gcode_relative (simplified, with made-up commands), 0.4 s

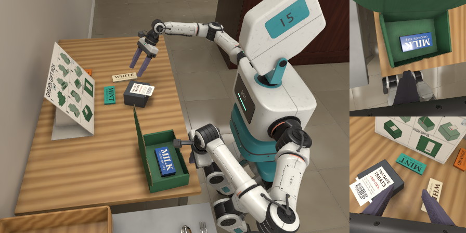R 555 -477 119, 50 22 -84, 41 -91 0, 78. L 360 144 130, 3 -34 -94, 9 -94 34, 0. Base. Camera 552 771 1018, -12 -69 -71, -99 14 4

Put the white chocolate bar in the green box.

T1 G91 G1 X15.5 Y-82.3 Z-35.1 A0.1 B0.0 C-13.1 S77.5
